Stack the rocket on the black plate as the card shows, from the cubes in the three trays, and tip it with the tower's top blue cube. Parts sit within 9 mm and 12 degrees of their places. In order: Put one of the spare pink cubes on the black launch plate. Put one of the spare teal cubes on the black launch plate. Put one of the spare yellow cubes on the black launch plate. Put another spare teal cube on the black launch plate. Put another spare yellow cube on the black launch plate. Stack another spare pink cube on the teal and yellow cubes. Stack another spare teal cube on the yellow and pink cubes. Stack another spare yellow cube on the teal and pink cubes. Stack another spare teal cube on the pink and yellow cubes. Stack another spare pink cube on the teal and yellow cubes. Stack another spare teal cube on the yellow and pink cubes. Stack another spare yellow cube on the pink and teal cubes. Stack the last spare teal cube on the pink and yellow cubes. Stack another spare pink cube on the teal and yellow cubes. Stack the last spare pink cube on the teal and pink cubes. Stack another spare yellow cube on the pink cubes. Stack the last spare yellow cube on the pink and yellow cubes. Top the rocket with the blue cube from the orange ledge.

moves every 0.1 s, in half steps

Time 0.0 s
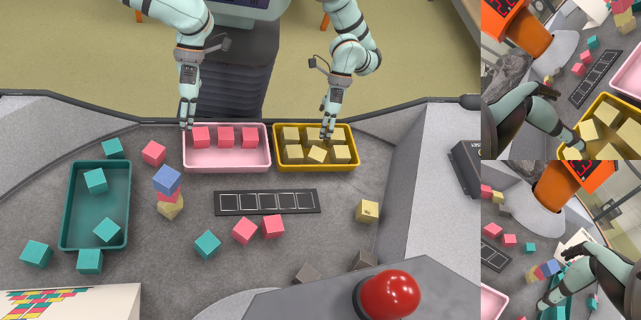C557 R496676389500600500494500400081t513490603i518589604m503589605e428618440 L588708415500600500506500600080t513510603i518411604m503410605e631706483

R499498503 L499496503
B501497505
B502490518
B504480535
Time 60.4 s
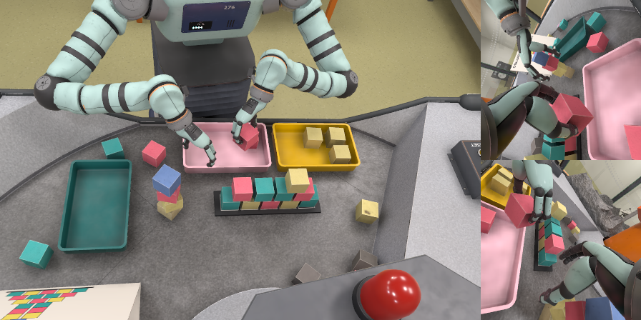C557 R499719388501600499587499451068t512499605i517580605m503579605e411692409 L535717405518597485566500575044t513490605i518433605m503433605e606705453

R379534537501436502500e383488585 L535464447499452498500t501485498i499510499m500506499
R379536537503436501500e400480587 L536464446499452498500t501488499i500508499m500505499
R379536537503438501500e418474584 L537466443499452498500
R379536537501440502500e435470577 L539466442500454500500
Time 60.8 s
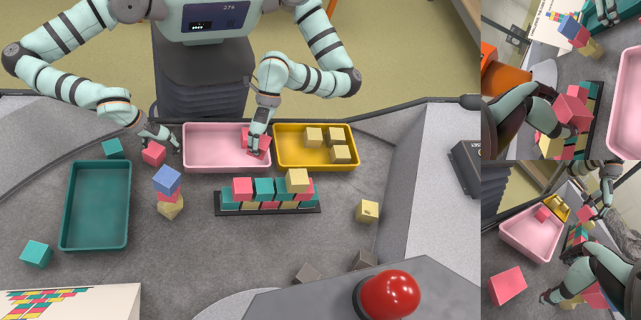C557 R476726395501600499600499491068t512499605i517580605m503579605e388688429 L542711394523597491538499592045t513491605i518433605m503433605e604696446

R381536536501442502500e447474570 L540468439498454501500t501485498i500509499
R381536536501446502500e460476561 L543468437497454499500t501483498i499510499m500506499
R390532533502452504500e469478551 L541474438499458498500t501482498i499511499
R403528531502460504500 L538482445499464498500
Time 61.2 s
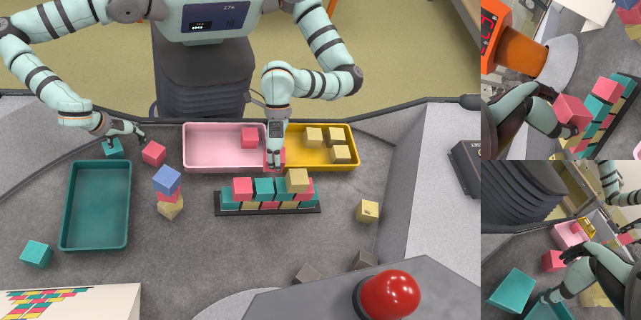C557 R448734403501600499594499534068t512499605i517580605m503579605e378683444 L552704379524597500502499600045t513490605i518433605m503433605e601689440

R423522526501470502500 L529496461499474498500t501483498
R444516519501480502500 L519510476499484498500
R470506512502488504500 L510508490497492499500
L504502500498498501500t500485498i500510499
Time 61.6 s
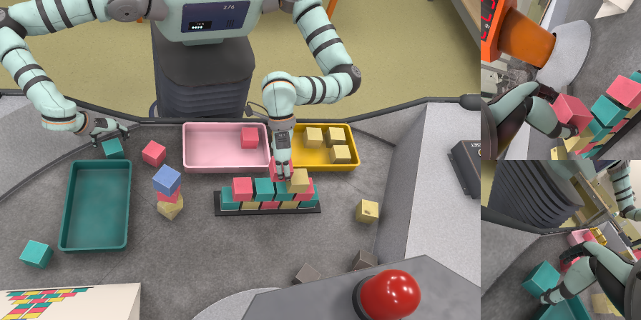C557 R438738406501600500589500547068t512499605i517580605m503579605e375680449 L555706374524597502491500600045t513490605i518433606m503433605e599687438

R499496503501500502500
hold
hold
hold
R502498504
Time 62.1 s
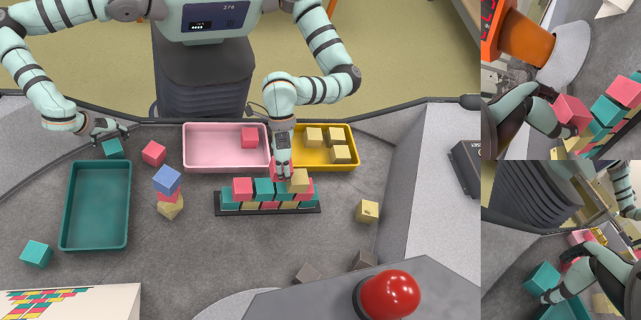C557 R438738406500600500589500546068t512499605i517580605m503579605e375680449 L555706374524597502491500600045t512491605i518433606m503433605e599687438

L504496503
hold
hold
Lt501486498i500509498m500505499
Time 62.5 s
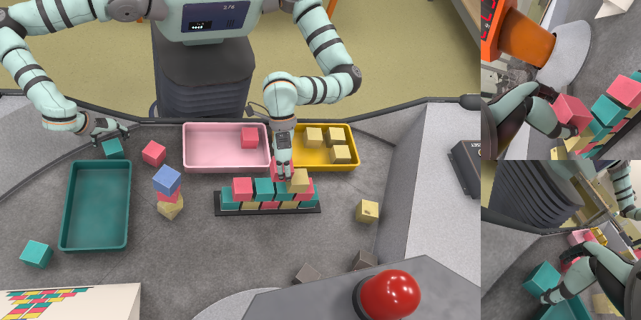C557 R438738406500600500589500546068t512499605i517580605m503579605e375680449 L555706374524597502491500600045t512491605i518433606m503433605e599687438

hold
R501504502 L501510502499500503500i500509499
R504516503 L501532502498500505500t501484498m500506499
R504524503 L501550502499500507500t501483498i500510499
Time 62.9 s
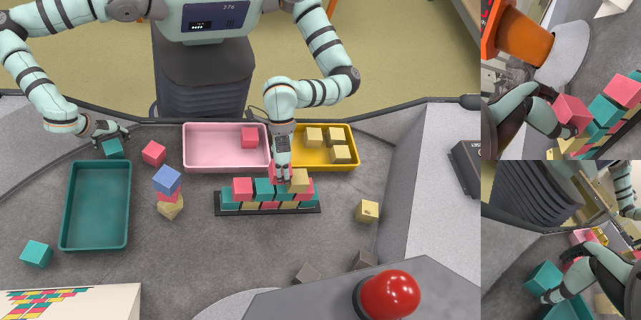C557 R438740406500600500589500546068t512499605i517580605m503579605e376682449 L555709373522597502491500600045t512491604i518433605m503433605e600690439

R501526502 L501556502
R501528502 L501550502t501484498
R501528502 L502536504
R502522504t500505500i500496500m500495500 L500520504
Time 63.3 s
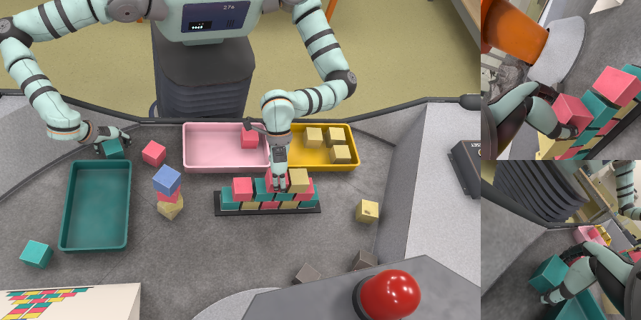C557 R438747406500600501589500546068t512499605i517580605m503579605e377687449 L555721373521598502491500600045t512491604i518433605m503433605e600696442

R502512504 L499508503
R499504503t500509500i500491500m500491500 L501502502t500492500i500505500m500503500
Rt500510500i500489500m500495500 Lt500499500i500500501m500501500
R501498502t500504500i500496500m500495500 Lt500501500i500499500m500499500
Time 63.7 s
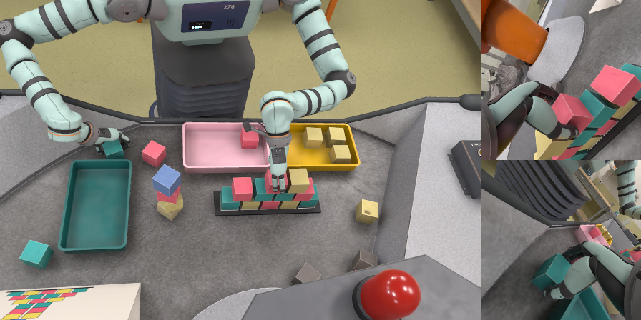C557 R438749406500600500589500546049t512509605i517569606m503571605e377688449 L555722373521598502491500600047t512492604i518432606m503432606e600697443

Rt500504500i500496500m500495500 Lt500501500i500498500m500498500
Rt501506500i500495500m500497500 Lt500502500i500498499m500497500
Rt502524496i500485498m500493498 Lt500502500i500497500m500497500
Rt503538488i500476494m501488496 Lt500507500i500492500m500492500
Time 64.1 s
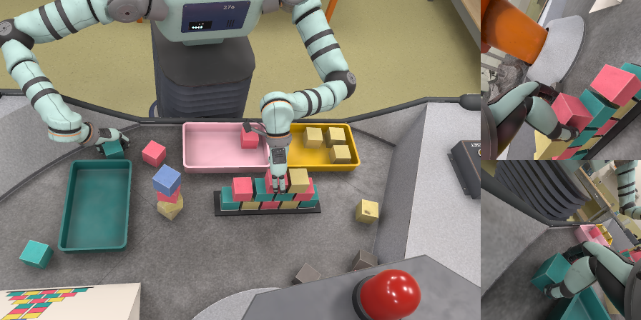C557 R438749406500600500589500546045t513510605i517568606m503568605e377689449 L555722373521598502491500600051t512494604i519430605m503430606e600697443

Rt503539487i500475493m501487496 Lt500505500
Rt503536489m500486497 Li499496500
Rt502529492i499479495m500489498
R501486502t501523495i499484497m500491498 L501490502
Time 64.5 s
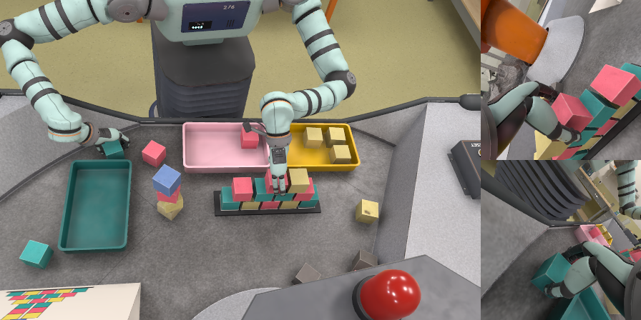C557 R438749406500600500589500546044t513511605i518567605m504568605e377689449 L555722373521598502491500600062t512499604i518424606m503423606e600697443

R501470502t501517497i499489498m500494499 L499480503
R505450502500502500500t501513498i499492499m500495499 L501464506500502500500t500499500
R518428499500504500500t501510499i500494500m500496500 L505448509500506500500
R542416493500504500500t501507500i500495500m500497500 L517446523501516502500i500499500
